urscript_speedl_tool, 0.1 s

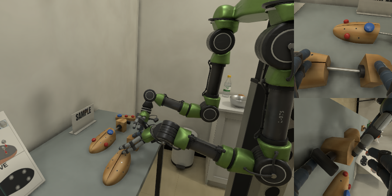R -29 481 853, -29 41 -87, -3 -91 -41, 91, tips 0 -55 145, 12 53 146, -12 53 147. L -57 466 742, -79 56 24, 30 1 95, 116, tips 0 67 146, 12 -67 147, -12 -66 147. Base. Camera 543, 2 32 95, 100 -5 0

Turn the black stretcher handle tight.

speedl(in_tool([0.056, 0.046, -0.021, 0.00, 0.00, 0.00]), a=5) # right
rq_move(68) # right
set_thumb([0.000, 0.000, 0.000]) # right
set_index([0.000, 0.000, 0.000]) # right
set_middle([0.000, 0.000, 0.000]) # right
speedl(in_tool([0.000, 0.000, 0.000, 0.00, 0.00, 0.00]), a=5) # left
rq_move(50) # left
set_thumb([0.000, 0.000, 0.000]) # left
set_index([0.000, 0.000, 0.000]) # left
set_middle([0.000, 0.000, 0.000]) # left
set_base([0.000, 0.000, 0.00])
